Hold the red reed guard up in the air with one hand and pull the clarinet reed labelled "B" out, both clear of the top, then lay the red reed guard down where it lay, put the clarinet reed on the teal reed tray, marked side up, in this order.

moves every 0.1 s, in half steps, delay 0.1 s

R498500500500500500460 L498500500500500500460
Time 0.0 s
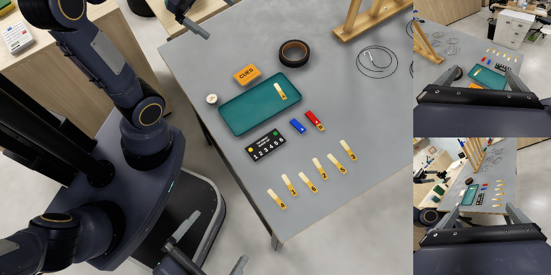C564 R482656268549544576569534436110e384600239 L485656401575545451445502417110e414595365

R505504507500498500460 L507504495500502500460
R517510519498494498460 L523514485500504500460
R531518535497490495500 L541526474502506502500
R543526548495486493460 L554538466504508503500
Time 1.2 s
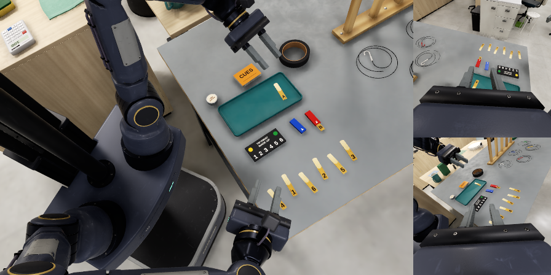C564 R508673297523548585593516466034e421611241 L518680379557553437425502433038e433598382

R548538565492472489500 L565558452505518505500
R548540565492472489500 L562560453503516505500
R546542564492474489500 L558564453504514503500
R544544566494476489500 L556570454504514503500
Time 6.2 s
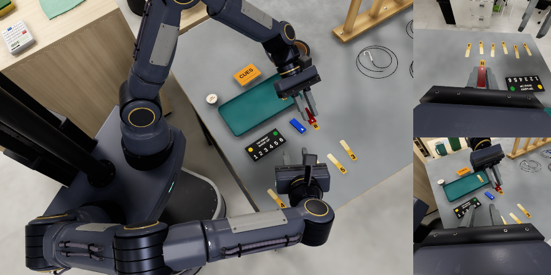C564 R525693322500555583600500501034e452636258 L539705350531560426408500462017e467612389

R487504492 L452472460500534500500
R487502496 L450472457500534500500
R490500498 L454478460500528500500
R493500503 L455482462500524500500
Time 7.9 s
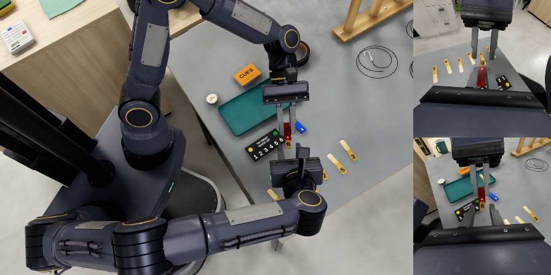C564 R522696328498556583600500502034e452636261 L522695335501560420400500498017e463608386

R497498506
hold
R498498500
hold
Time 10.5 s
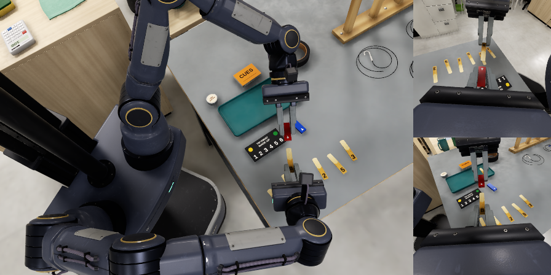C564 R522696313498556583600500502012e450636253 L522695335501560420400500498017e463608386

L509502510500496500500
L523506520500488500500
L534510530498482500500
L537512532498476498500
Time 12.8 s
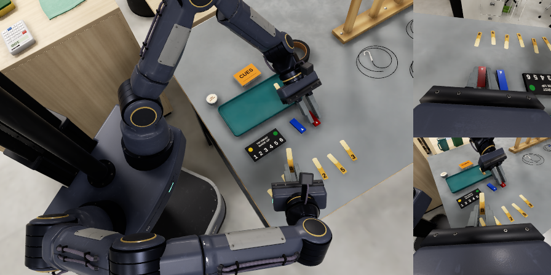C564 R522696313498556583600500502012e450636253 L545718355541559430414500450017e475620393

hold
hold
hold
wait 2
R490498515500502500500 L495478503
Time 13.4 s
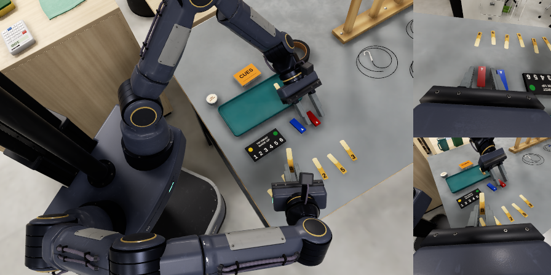C564 R522696313498556583600500502012e450636253 L545718355541559430414500450036e475620393

R480498535500508500500 L494454509500498500500
R470498558500512500500 L493432519500496500500
R464500573498518500500 L493416529500494500500
R459502580498524500500 L493408543500492500500
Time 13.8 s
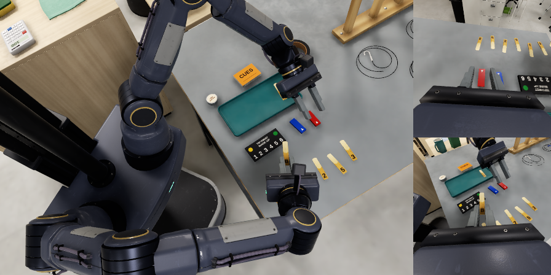C564 R519696320502556583600501497012e448632255 L544710357542559431414500449036e470615392

R455504588498528500500e466452535 L495406558502488500500
R458506586498528500500 L495422558500488500500
R457510590498530500500 L497438556500490500500
R457514588498530500500 L499458544500494500500
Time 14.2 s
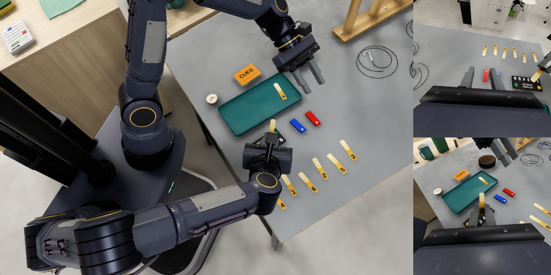C564 R511698338517557580598501479012e441622262 L544692368547559434418500442036e458607389

R458518584498528500500 L499472530500496500500
R458524584498526500500 L498484514
R459532580498524500500
R463540567498516500500
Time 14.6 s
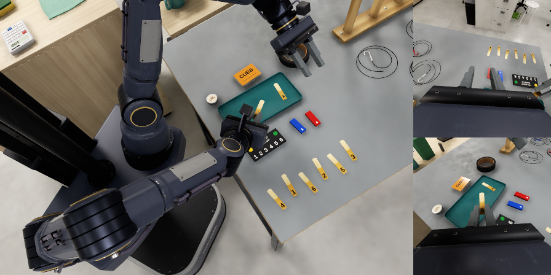C564 R502702357533558574591500459012e440620268 L544685375549559436420500439036e455606389

R472540548500508498500
R486532526
R494522509
R495512503500500500500
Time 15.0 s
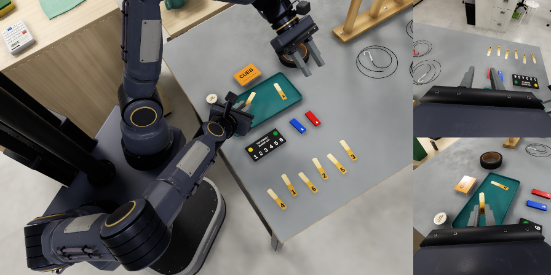C564 R497710368539559571588500452012e450633265 L544685375549559436420500439036e455606389

hold
hold
hold
R498508500
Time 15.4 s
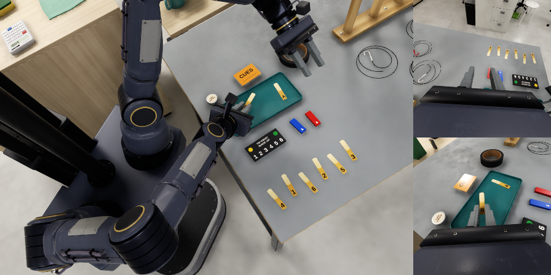C564 R496712369539559571588500452012e452636264 L544685375549559436420500439036e455606389

R498518502
R498522500502502500500
R498518500
R496514499
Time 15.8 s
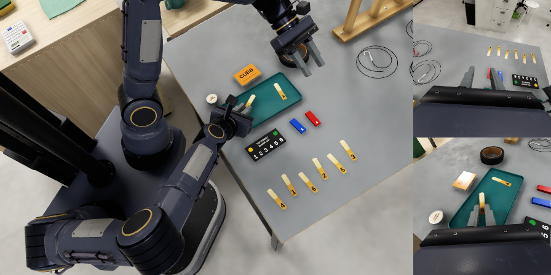C564 R496715369539558571588500452012e454640263 L544685375549559436420500439036e455606389

R498508500
hold
hold
hold
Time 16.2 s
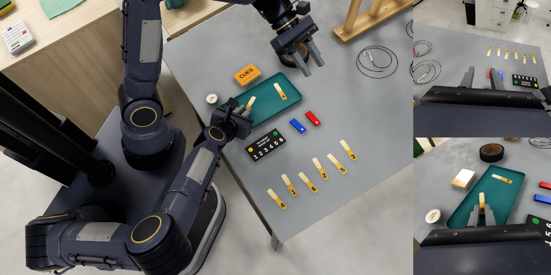C564 R496717369539558571587500451012e456644261 L544685375549559436420500439036e455606389

R498498500500500500515
hold
hold
hold
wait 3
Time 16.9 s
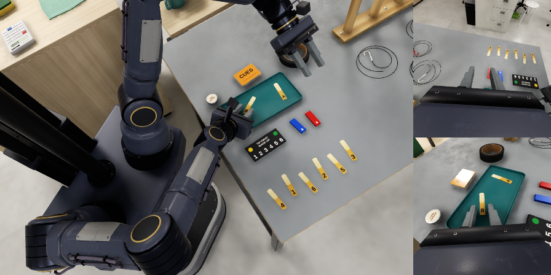C564 R496717369539558571587500451027e456644262 L544685375549559436420500439036e455606389

hold
R495486495
R493472493
R490454486
R485442479
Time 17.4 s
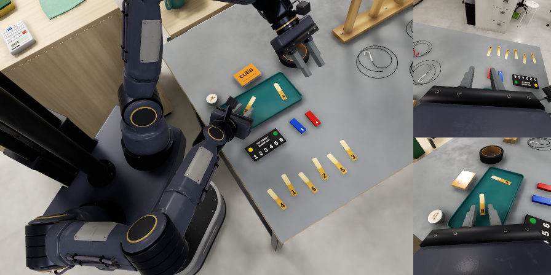C564 R496715368539558571587500451027e454640261 L544685375549559436420500439036e455606389

R481430468
R476430462
R476436460
R478446464
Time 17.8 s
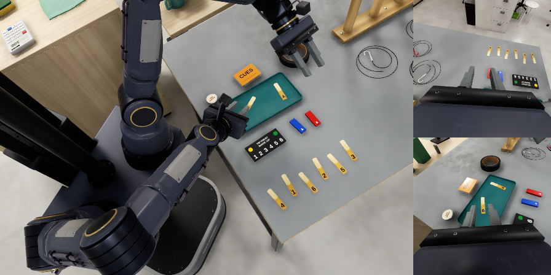C564 R493701362539558571587500451027e442623261 L544685375549559436420500439036e455606389

R482462473
R485474479
R492490489
hold
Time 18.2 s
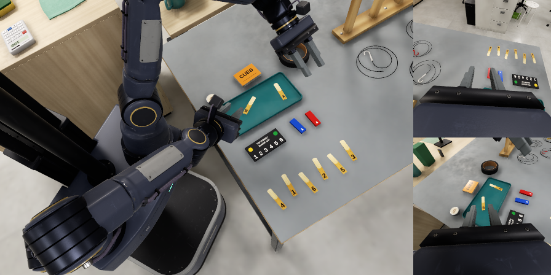C564 R489692356539558571587500451027e430612263 L544685375549559436420500439036e455606389

hold
R498498500
hold
hold
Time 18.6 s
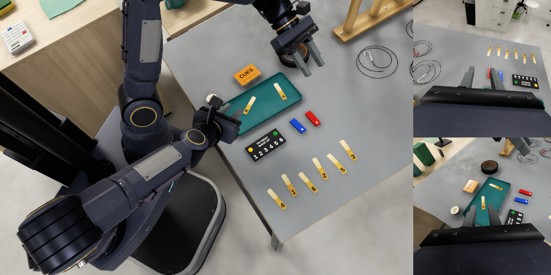C564 R489692356539558571587500451027e429611263 L544685375549559436420500439036e455606389

hold
hold
hold
hold
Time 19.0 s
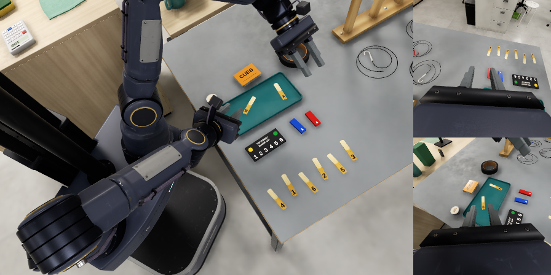C564 R489692356539558571587500451027e429611263 L544685375549559436420500439036e455606389

hold
hold
hold
hold
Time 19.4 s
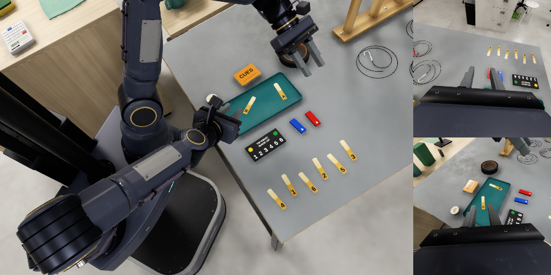C564 R489692356539558571587500451027e429611263 L544685375549559436420500439036e455606389

done
